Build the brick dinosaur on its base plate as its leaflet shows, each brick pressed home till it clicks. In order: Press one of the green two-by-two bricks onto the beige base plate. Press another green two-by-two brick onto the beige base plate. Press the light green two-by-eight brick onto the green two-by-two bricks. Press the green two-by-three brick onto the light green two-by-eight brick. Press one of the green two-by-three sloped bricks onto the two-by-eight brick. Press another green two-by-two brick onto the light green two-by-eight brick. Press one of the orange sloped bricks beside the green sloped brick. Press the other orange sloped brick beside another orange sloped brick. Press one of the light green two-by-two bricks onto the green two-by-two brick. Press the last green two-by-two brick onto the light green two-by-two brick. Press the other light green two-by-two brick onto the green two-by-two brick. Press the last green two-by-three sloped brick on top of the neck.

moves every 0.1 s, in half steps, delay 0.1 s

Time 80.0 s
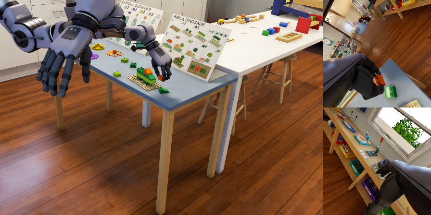C529 R450581421491599489465487407096t515488623i526605624m505606625r484606622l460602603e402573490 L509644585517597515432500574026t515474624i522433625m505433625r488458556l472460552e409596619

L482486527503464499500
L482488527502464501500
L484488528500462500500
L483490529500462500500
L482490527500464500500
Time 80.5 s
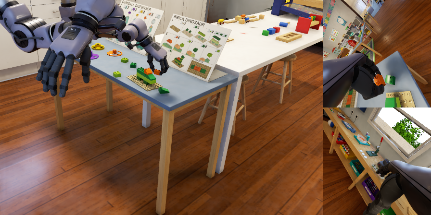C529 R450581421491599489465487407096t515488623i526605624m505606625r484606622l460602603e402573490 L504640593511597520411501546026t515474624i522433625m505433625r488457555l472460551e401597619

L481492529502462501500
L483492529502464501500
L481492529500464500500
L480494530500462500500
L480496530502462501500
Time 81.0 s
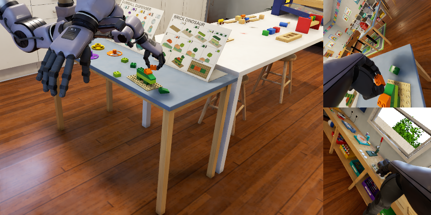C529 R450581421491599489465487407096t515488623i526605624m505606625r484606622l460602603e402573490 L499637601504597522401501514026t515474624i522433625m505433625r488457555l472460551e397598619

L483496529502464501500
L483498529500464500500
L482500531500462500500
L482504531502462501500
L482506531502464501500
